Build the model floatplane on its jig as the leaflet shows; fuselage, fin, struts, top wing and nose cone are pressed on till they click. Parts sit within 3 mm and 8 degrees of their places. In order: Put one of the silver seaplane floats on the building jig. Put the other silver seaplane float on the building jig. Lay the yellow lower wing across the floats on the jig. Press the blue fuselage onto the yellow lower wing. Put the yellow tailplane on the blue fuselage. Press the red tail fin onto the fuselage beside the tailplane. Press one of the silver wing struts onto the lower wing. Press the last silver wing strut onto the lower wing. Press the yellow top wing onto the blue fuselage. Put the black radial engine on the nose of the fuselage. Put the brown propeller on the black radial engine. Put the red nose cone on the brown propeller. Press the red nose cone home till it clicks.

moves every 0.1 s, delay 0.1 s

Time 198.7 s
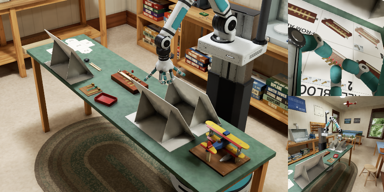C532 R532778738510600500511499401022t500478633i610464632m510514633r490514633l388463630e580644779

Rt500502499i503499497m499498499r501498499
Rt500501500m500499500r500501500 B499497500
Rt500501500m500501500r500501500 B497491500
Rm500501500 B495485500
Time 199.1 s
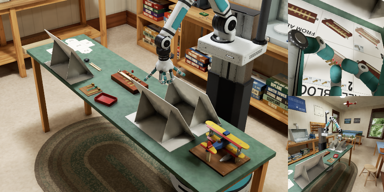C532 R532778739510600501511499401018t500482632i610464632m510513632r490513632l388463630e579644780

B493479500
B492473500
Ri504499496 B490468500
B488463500
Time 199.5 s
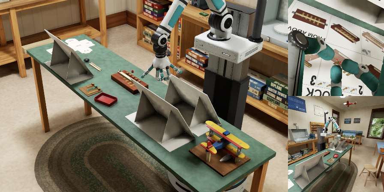C532 R527778748510600500511499401018t500483632i610464632m510514632r490514632l388463630e575644788

B486458500
B485454500
B484450500
B483447500
